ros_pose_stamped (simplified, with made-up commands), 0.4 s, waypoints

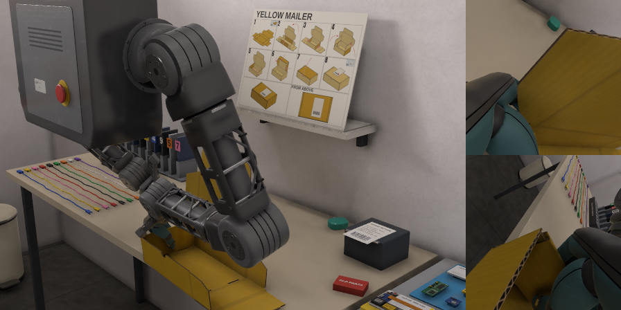R 235 114 790, 49 -2 -87, 4 100 1, 4, tips 15 39 122, 20 59 124, 4 59 124, -12 60 121. L 301 95 833, -25 -89 -37, -92 10 39, 62, tips 15 -9 125, 21 -86 125, 4 -85 125, -12 -86 121. Base. Camera -525 -1048 1440, 62 73 -29, 76 -65 -1
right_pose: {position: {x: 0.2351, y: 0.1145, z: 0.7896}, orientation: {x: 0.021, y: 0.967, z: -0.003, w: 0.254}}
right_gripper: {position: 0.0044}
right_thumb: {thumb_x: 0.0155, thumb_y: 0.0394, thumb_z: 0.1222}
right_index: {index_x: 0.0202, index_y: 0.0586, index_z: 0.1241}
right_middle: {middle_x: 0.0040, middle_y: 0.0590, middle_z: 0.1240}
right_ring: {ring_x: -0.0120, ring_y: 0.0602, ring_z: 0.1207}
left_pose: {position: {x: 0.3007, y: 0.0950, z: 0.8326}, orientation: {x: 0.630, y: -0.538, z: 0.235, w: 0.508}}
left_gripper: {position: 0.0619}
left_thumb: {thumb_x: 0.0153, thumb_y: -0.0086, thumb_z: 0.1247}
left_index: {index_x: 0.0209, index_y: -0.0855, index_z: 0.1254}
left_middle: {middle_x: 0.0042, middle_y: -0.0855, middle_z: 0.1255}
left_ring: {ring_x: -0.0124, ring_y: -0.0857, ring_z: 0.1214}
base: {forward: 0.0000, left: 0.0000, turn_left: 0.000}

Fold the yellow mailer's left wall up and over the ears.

right_pose: {position: {x: 0.2348, y: 0.1143, z: 0.7894}, orientation: {x: 0.021, y: 0.967, z: -0.003, w: 0.254}}
right_gripper: {position: 0.0000}
right_thumb: {thumb_x: 0.0168, thumb_y: 0.0555, thumb_z: 0.1161}
right_index: {index_x: 0.0200, index_y: 0.0485, index_z: 0.1202}
right_middle: {middle_x: 0.0043, middle_y: 0.0543, middle_z: 0.1222}
right_ring: {ring_x: -0.0119, ring_y: 0.0600, ring_z: 0.1207}
left_pose: {position: {x: 0.2993, y: 0.0934, z: 0.8326}, orientation: {x: 0.630, y: -0.538, z: 0.235, w: 0.508}}
left_thumb: {thumb_x: 0.0154, thumb_y: -0.0086, thumb_z: 0.1247}
left_index: {index_x: 0.0208, index_y: -0.0857, index_z: 0.1260}
left_middle: {middle_x: 0.0042, middle_y: -0.0858, middle_z: 0.1255}
left_ring: {ring_x: -0.0123, ring_y: -0.0857, ring_z: 0.1214}
base: {forward: 0.0000, left: -0.0001, turn_left: 0.000}
